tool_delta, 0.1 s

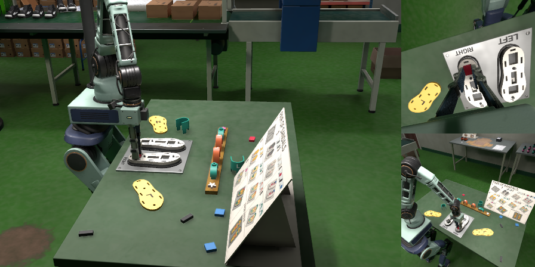R -248 745 1413, -1 100 -1, 13 1 99, 21. Base. Camera 1616, -1 43 90, 100 3 0

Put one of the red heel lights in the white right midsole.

R500501500500500500489 B500500500
